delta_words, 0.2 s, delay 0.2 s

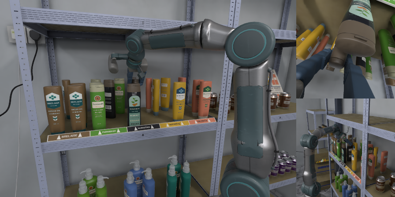R -87 108 827, -19 74 65, -96 1 -30, 39. Base. Camera 1333, 0 22 98, 100 -1 0

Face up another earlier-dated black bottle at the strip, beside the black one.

R right 38 up 1 away 9 ccw 1 tipright 1 close 10
